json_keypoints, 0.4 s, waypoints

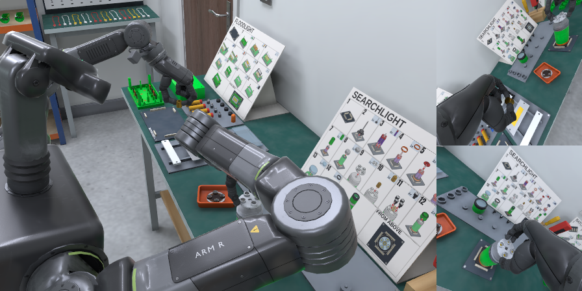R 462 -38 959, 5 -1 -100, 98 -19 5, 43, tips 15 17 124, 24 75 126, 6 76 125, -10 41 59, -22 41 54. L 493 350 1007, 0 0 -100, -77 64 0, 4, tips 17 -34 106, 18 -60 108, 6 -45 63, -11 -43 56, -22 -42 51. Base. Camera 33 -611 1533, 44 72 -53, 85 -52 0
{"right": {"points": [456.2, -36.3, 1078.6, 431.0, -31.8, 957.2, 493.3, -43.6, 960.4], "thumb": [15.5, 17.2, 124.0], "index": [23.9, 75.3, 125.6], "middle": [6.0, 76.0, 125.4], "ring": [-9.8, 41.4, 58.9], "little": [-21.6, 40.6, 53.7]}, "left": {"points": [493.6, 350.3, 1126.7, 484.2, 357.7, 1006.7, 502.4, 342.6, 1006.6], "thumb": [17.2, -33.5, 105.8], "index": [18.1, -59.6, 107.8], "middle": [6.3, -44.7, 62.6], "ring": [-10.5, -43.1, 55.8], "little": [-22.0, -41.7, 50.8]}, "base": [0.0, 0.0, 0.000]}

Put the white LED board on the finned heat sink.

{"right": {"points": [456.5, -35.3, 1067.7, 438.6, -32.3, 946.6, 486.3, -41.3, 949.1], "thumb": [15.9, 22.2, 123.4], "index": [23.5, 72.4, 125.3], "middle": [6.2, 73.6, 124.3], "ring": [-9.9, 41.5, 58.5], "little": [-21.3, 40.6, 53.8]}, "left": {"points": [493.7, 350.0, 1126.8, 485.7, 356.3, 1006.8, 501.0, 343.5, 1006.8], "thumb": [18.5, -39.6, 102.7], "index": [19.3, -52.8, 103.7], "middle": [6.2, -44.8, 63.2], "ring": [-10.7, -43.3, 55.6], "little": [-21.6, -41.7, 50.7]}, "base": [-0.2, -0.1, 0.000]}
